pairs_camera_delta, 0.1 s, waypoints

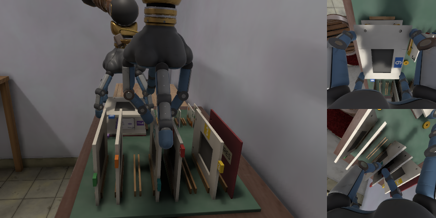R -16 15 494, -5 94 34, 99 1 14, 8, tips 0 -14 178, 146 0 158, 0 14 179, -146 0 157. L -126 -14 761, -5 94 34, 61 -24 76, 185, tips 0 106 179, 98 1 180, 1 -98 180, -100 4 179. Base. Camera 1217, 5 -94 -34

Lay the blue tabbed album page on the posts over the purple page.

R: position x=-1 y=+6 z=+3 rotation rx=+0.0 ry=+0.0 rz=-0.1 grip=-1 thumb thumb_x=+0 thumb_y=+1 thumb_z=+0 index index_x=-1 index_y=+0 index_z=+1 middle middle_x=+0 middle_y=+0 middle_z=+0 ring ring_x=+0 ring_y=+0 ring_z=+0 | L: position x=-1 y=-1 z=+6 rotation rx=+0.1 ry=+0.7 rz=-0.3 grip=-15 thumb thumb_x=+0 thumb_y=-13 thumb_z=+3 index index_x=-18 index_y=+11 index_z=+2 middle middle_x=-13 middle_y=+19 middle_z=+2 ring ring_x=+26 ring_y=-8 ring_z=+3 | base forward=+0 left=+0 turn_left=+0.0
